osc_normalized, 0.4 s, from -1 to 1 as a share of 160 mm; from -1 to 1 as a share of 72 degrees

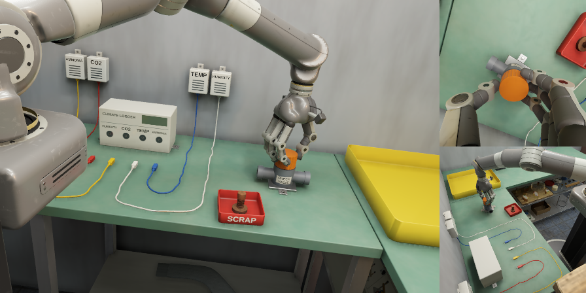R 616 -446 100, 0 0 -100, -56 83 0, 57, tips 0 -38 176, 30 23 176, 0 42 179, -30 29 178. Base. Camera -341 -361 507, 91 11 -40, 16 -98 10

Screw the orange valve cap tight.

[-0.021, 0.023, 0.241, -0.013, -0.016, 0.110, -0.32, 0.000, -0.127, 0.000, 0.000, 0.212, 0.013, 0.000, 0.117, -0.001, 0.000, 0.168, 0.001, 0.000, 0.000, 0.000]
